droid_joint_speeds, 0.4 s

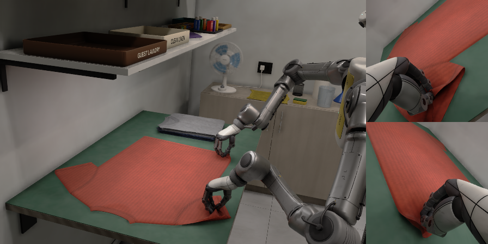R joints 59 63 -101 110 15 -28 73, 581 -209 15, 1 1 -100, 82 57 1, 0, tips 18 48 130, 24 59 133, 6 60 133, -11 60 131. L joints 5 46 -42 128 4 -74 59, 481 255 15, 1 0 -100, -100 0 -1, 0, tips 19 -49 130, 25 -62 134, 6 -61 133, -11 -62 131. Torso joints 771. Base. Camera 227 1342 720, 33 -88 -33, -93 -37 6

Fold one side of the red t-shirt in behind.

[0.01, -0.02, 0.00, -0.02, 0.02, 0.00, -0.01, 1.00, 0.005, 0.035, -0.019, -0.004, -0.023, -0.009, 0.000, -0.012, -0.004, 0.000, -0.003, 0.000, 0.02, -0.01, 0.00, -0.02, 0.01, 0.00, -0.01, 1.00, 0.002, -0.020, -0.011, -0.002, 0.013, -0.005, 0.000, 0.009, -0.002, 0.000, 0.006, 0.000, 0.000, 0.000, 0.000, 0.000]
